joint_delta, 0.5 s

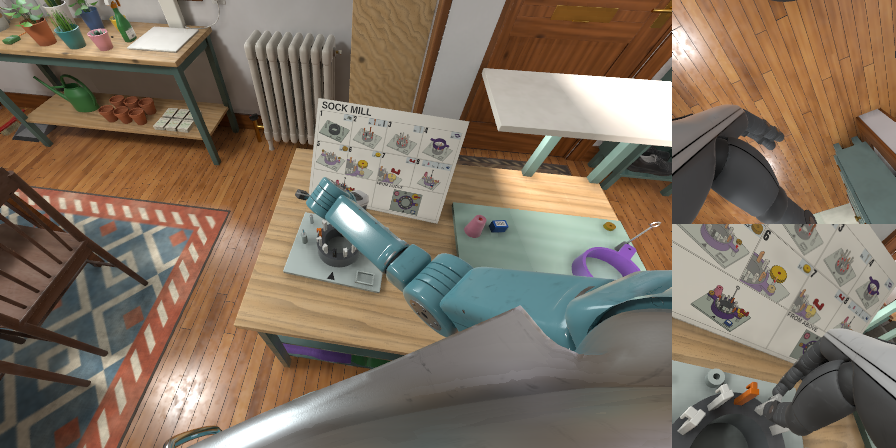R joints 29 1 -23 64 -27 -84 86, 520 -237 874, 1 -2 -100, 45 -89 2, 1, tips 16 35 124, 16 57 125, 6 45 63. L joints -45 15 -1 66 2 -56 -1, -258 381 718, -95 20 -25, -27 -9 96, 96, tips 15 12 123, 21 -106 124, 4 -106 125. Torso joints 457. Base. Head -21 54. Camera 96 -26 1505, 55 -21 -81, -36 -93 0

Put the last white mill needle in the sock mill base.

R502499500492499505503499t501510497i501490497m500500500
